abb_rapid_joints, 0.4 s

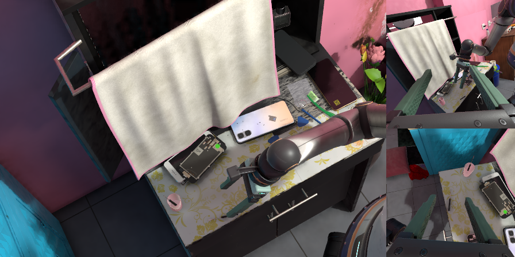R joints 22 25 -36 124 -155 91 22, 439 -90 125, 50 27 -82, 47 -89 -1, 60. L joints 23 51 -8 107 134 -71 105, 403 156 350, 5 -100 -7, -97 -3 -24, 80. Torso joints 292. Camera 221 357 1518, 23 -39 -89, -95 -29 -12
T_ROB_R: MoveAbsJ [22.3,24.6,-36.2,124.4,-154.7,90.8,21.9], vmax, fine, tool0;
T_ROB_R: g_MoveTo 60.5;
T_ROB_L: MoveAbsJ [22.7,50.7,-8.4,106.8,133.6,-71.2,104.9], vmax, fine, tool0;
T_ROB_L: g_MoveTo 80.0;
Set_torso [291.6];

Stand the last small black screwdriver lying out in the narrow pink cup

T_ROB_R: MoveAbsJ [17.3,25.0,-37.5,120.4,-158.5,83.2,20.1], vmax, fine, tool0;
T_ROB_R: g_MoveTo 15.5;
T_ROB_L: MoveAbsJ [22.5,50.7,-8.4,106.7,133.5,-71.2,104.8], vmax, fine, tool0;
Set_torso [292.7];
